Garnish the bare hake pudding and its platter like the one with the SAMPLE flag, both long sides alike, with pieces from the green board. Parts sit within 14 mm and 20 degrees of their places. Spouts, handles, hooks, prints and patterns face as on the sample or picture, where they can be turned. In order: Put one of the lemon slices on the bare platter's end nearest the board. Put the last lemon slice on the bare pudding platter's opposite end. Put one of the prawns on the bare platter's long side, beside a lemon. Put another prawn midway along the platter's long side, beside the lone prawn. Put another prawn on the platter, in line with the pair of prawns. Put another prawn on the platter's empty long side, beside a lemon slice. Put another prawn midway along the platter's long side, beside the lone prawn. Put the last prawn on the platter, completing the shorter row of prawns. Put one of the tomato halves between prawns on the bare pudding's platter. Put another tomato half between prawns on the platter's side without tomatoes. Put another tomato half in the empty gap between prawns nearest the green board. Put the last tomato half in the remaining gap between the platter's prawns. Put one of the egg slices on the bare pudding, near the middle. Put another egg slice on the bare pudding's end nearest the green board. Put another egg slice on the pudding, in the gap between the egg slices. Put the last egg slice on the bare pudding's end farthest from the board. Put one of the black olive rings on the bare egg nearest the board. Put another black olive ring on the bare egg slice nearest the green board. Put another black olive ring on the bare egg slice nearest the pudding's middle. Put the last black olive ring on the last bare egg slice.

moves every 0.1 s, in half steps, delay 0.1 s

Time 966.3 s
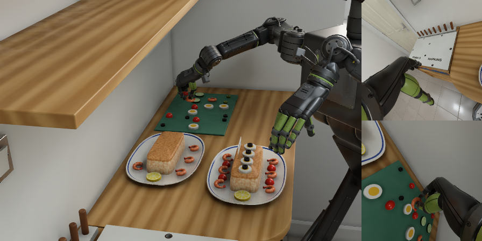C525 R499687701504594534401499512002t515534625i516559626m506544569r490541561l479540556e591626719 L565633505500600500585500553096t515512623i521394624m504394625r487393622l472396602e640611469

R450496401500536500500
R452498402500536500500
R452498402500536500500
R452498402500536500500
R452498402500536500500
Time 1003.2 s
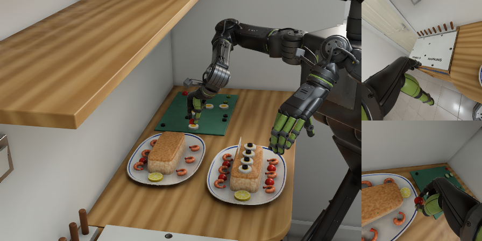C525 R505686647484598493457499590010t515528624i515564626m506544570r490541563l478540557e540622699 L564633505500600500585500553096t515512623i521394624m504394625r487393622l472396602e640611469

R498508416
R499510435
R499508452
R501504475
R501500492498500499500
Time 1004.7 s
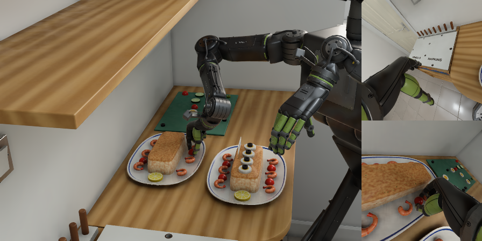C525 R505704625484598493456499590010t515528624i515564626m506544570r490541563l478540557e524630675 L564633504500600500585500553096t515512623i521394624m504394625r487393622l472396602e640611469

R502502501
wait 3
Rt500502500i500499500
Rt500499500i500499500
Rt500498500i500502500
Rt500496500i500504500
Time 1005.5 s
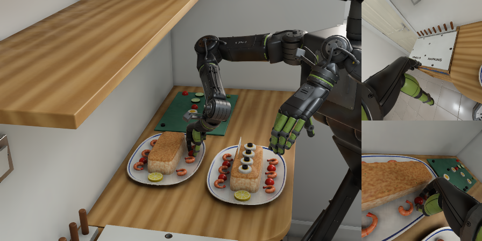C525 R504705625484598493456499590010t515528625i515564626m506544570r490541563l478540557e523630675 L565633504500600500585500553096t515512623i521394624m504394625r487393622l472396602e640611469

hold
Rt500498500i500504500m500500501r500500501l500500501
Rm500500502r500500502
Rl501499502
R502488501m500500502r500500502l501499502
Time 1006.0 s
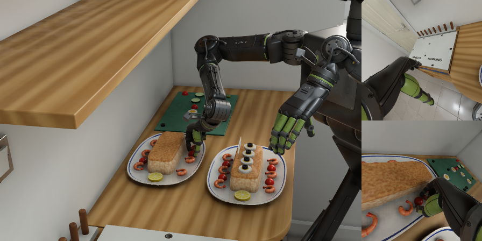C525 R504705625484598493456499590016t515525625i515569626m506543572r490541564l478540557e523630675 L565633504500600500585500553096t515512623i521394624m504394625r487393622l472396602e640611469

R502472501m500500502
R503452503
R503432510501500498500r500500501
R502434533502500494500
R502454567505500493500
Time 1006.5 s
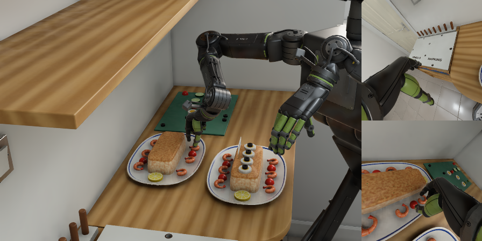C525 R505693627485599493456500590017t515524625i515569626m506543574r490541566l479539559e525627678 L565633504500600500585500553096t515512623i521394624m504394625r487393622l472396602e640611469

R502476595505500491500
R501490603504500491500
R501496603504500491500
R501498603505500493500
R503498604505500493500
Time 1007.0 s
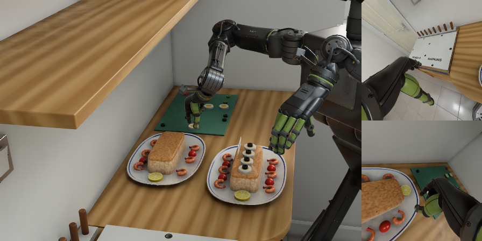C525 R505689653493600497456500590017t515524625i515569626m506543574r490541566l479539559e540622699 L565633505500600500585500553096t515512623i521394624m504394625r487393622l472396602e640611469

R503498602505498491500
R503498602505498491500e578492547
R503496602505500491500e576494542
R503496602505500491500e571496534
R503496602505500491500e565492525
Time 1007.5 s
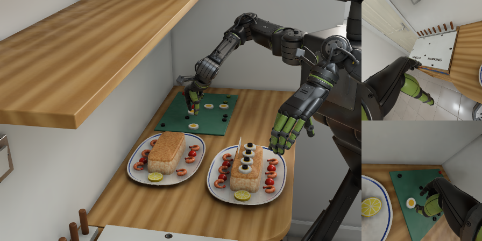C525 R506689681501600501455500589017t515524625i515569626m506543574r490541566l479539559e562620713 L565633505500600500585500553096t515512623i521394624m504394625r487393622l472396602e640611469

R503498604505500493500e562496522
R501500601505500493500
R502508600505500491500
R503518598505500491500
R503528591505498493500
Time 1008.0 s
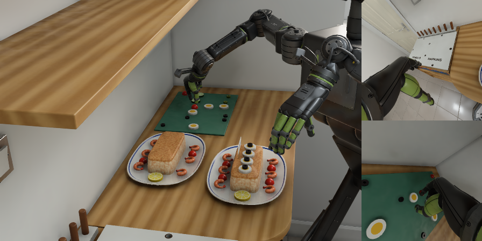C525 R507691709510599505455500589017t515524625i515569626m506543574r490541566l479539559e577618718 L565633505500600500585500553096t515512623i521394624m504394625r487393622l472396602e640611469

R503534576505498493500
R501532558504500495500
R502526539503500497500
R502516522503500499500
R502504507
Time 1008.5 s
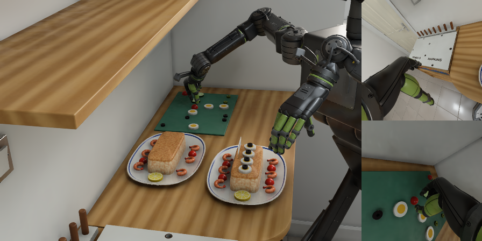C525 R508700726515599508454500589017t515524625i515569626m506543574r490541566l479539559e578617718 L565633505500600500585500553096t515512623i521394624m504394625r487393622l472396602e640611469

R502498501
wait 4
R501498496
hold
hold
hold
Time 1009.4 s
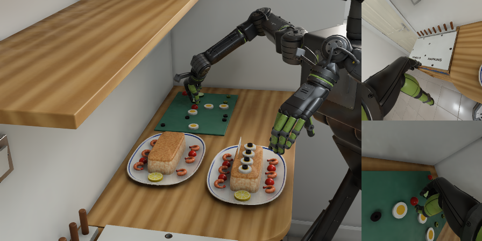C525 R507700726515599508454499589017t515524625i515569626m506543574r490541566l479539559e578617718 L565633505500600500585500553096t515512623i521394624m504394625r487393622l472396602e640611469

R501500498t500497500i500502500
R501504496
R501506496
R501508496
R503508499
R503508499
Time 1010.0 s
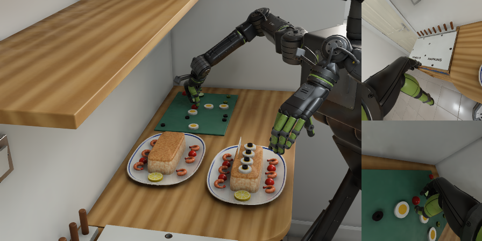C525 R507702726515599508454499589021t515522625i516571626m506543574r490541566l479539559e577617718 L565633505500600500585500553096t515512623i521394624m504394625r487393622l472396602e640611469

R503510499
R500510500
R500508500e496510500
R503508499
R503508499
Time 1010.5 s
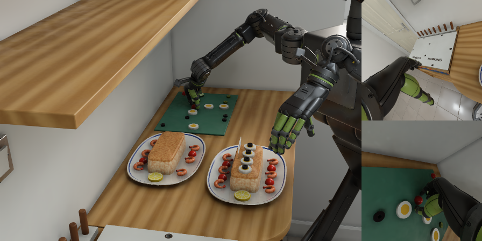C525 R507705726515599508454499589021t515522625i516571626m506543574r490541566l479539559e575618717 L565633505500600500585500553096t515512623i521394624m504394625r487393622l472396602e640611469

R503498499
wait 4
Ri499501500
Rt501503500i499498500
Rt501506500i500494500
hold
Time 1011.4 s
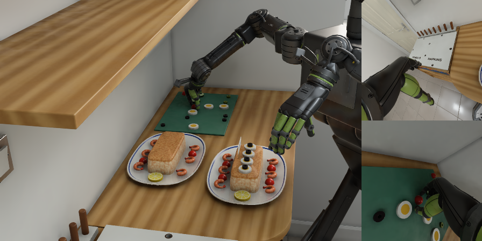C525 R507706726515599508454499589021t515521624i515572626m506543574r490541566l479539559e575618717 L565633505500600500585500553096t515512623i521394624m504394625r487393622l472396602e640611469

Rt500505500i500493500
Rt500505500i500494500
Rt500505500i500494500
Rt500502500
Rt501503499i501495498m500500499r500500499
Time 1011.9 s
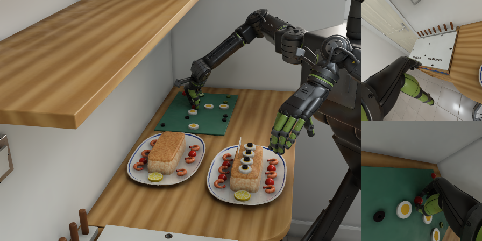C525 R507706726515599508454499589011t515528625i515564626m506543574r490541566l479539559e575618717 L565633505500600500585500553096t515512623i521394624m504394625r487393622l472396602e640611469

Rm500500498r500500498l500500498
Rr500500497
Rt500503499i500497499m500500498
R501492498
R501480498
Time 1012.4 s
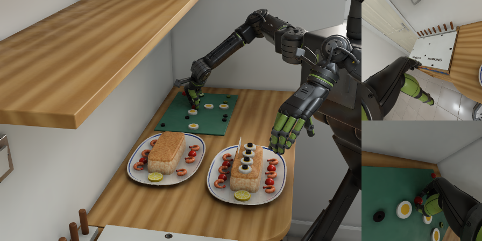C525 R508706726515599508454499589010t515527624i515562625m506544572r490540563l479539557e575618717 L565633505500600500585500553096t515512623i521394624m504394625r487393622l472396602e640611469

R499464491
R493450478
R482446452
R469448424
R460456405
